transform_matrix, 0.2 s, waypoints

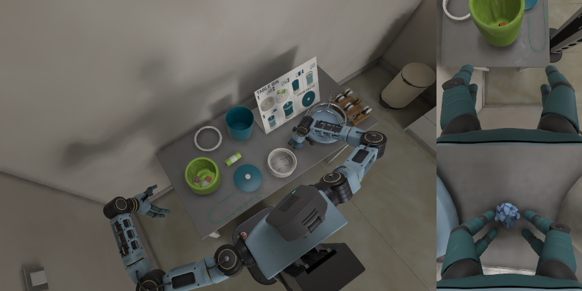R 387 -417 17, 0 0 -100, -18 98 0, 44, tips 19 -30 131, 19 31 131, -19 30 131, -19 -31 131. L 443 390 266, 0 -50 -87, -100 0 0, 112, tips 19 66 131, 19 -66 131, -19 -66 131, -19 66 131. Base. Camera 91 176 1313, 38 -14 -91, -52 -85 -9
right matrix: -0.984 -0.179 -0.001 0.387 -0.179 0.984 -0.001 -0.417 0.002 -0.001 -1.000 0.017; gripper: 0.044; thumb: 0.019 -0.030 0.131; index: 0.019 0.031 0.131; middle: -0.019 0.030 0.131; ring: -0.019 -0.031 0.131
left matrix: 0.002 -1.000 -0.002 0.443 -0.866 -0.001 -0.500 0.390 0.500 0.003 -0.866 0.266; gripper: 0.112; thumb: 0.019 0.066 0.131; index: 0.019 -0.066 0.131; middle: -0.019 -0.066 0.131; ring: -0.019 0.066 0.131
base: 0.000 0.000 0.000

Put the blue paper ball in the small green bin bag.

right gripper: 0.036; thumb: 0.019 -0.025 0.131; index: 0.019 0.026 0.131; middle: -0.019 0.025 0.131; ring: -0.019 -0.026 0.131
left matrix: 0.002 -1.000 -0.002 0.443 -0.866 -0.001 -0.501 0.390 0.501 0.003 -0.866 0.266
